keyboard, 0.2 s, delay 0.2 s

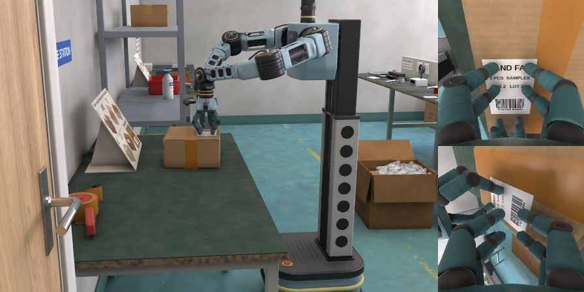R -49 431 2098, 14 64 -76, -9 77 63, 16, tips 19 -15 131, 19 16 131, -19 16 131, -19 -16 131. L -53 449 2014, 0 100 0, -100 0 1, 33, tips 19 25 131, 19 -24 131, -19 -24 131, -19 24 131. Base. Camera 1328, 0 25 97, 100 1 0

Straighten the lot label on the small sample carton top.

R> r4 w9 L> r10 w1 x1 thumb -1 0 0
